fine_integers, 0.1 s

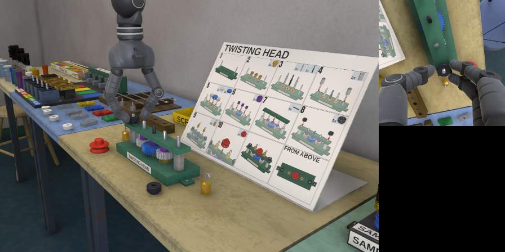R 595 126 98, 0 -2 -100, -98 20 -1, 28, tips 0 -26 176, 15 25 177, -15 25 177. Base. Camera 316 -657 334, 46 83 -31, 88 -48 0
59511,12630,9846,19847,-24243,245,2796,0,-2572,17591,1517,2458,17739,-1517,2490,17736,0,0,0

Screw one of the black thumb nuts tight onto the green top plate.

59489,12671,9833,21201,-23090,209,3035,0,-2739,17672,1517,2505,17785,-1517,2547,17783,9,-4,-3
